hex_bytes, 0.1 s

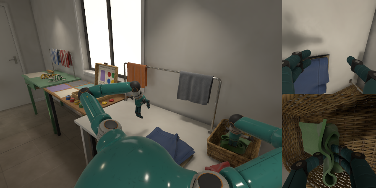R 562 608 759, 34 86 39, -57 52 -64, 3, tips 0 -10 145, 12 10 147, -12 11 148. L 24 513 975, 27 91 32, 60 -42 68, 79, tips 0 49 145, 12 -48 146, -12 -48 146. Base. Camera 695, 0 36 93, 100 0 0

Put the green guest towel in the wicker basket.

8008558117E47F27E5FFF8008008008008008008008008008008008008008008005CA800800800800800800800800800800800800
